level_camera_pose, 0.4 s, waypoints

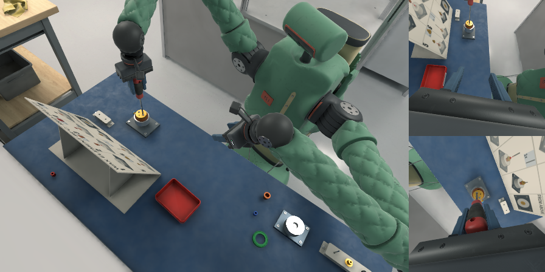R -183 669 650, 0 100 0, -79 0 -61, 33. L 113 630 448, -45 75 49, 73 0 68, 58. Base. Camera 900, 7 82 56, 100 -8 0
R454667412500600500421500439033 L528657362455575549573500568058 B500500500

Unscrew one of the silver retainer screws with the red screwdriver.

R454668412500600500436500423000
